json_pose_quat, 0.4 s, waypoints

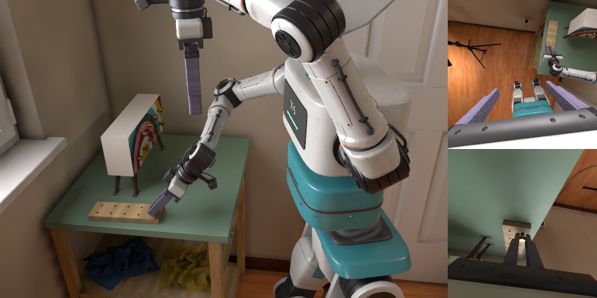R 519 -214 804, 63 -14 -77, 22 97 1, 16. L 372 28 1275, 0 0 -100, 0 -100 0, 128. Base. Camera 386 891 1630, -7 -87 -49, -99 10 -4
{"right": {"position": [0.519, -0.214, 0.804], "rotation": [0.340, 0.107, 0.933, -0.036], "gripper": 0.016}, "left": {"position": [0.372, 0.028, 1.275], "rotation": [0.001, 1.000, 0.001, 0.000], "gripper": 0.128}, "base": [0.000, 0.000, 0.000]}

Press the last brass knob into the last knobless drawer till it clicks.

{"right": {"position": [0.521, -0.238, 0.844], "rotation": [0.363, 0.269, 0.892, 0.032], "gripper": 0.000}}
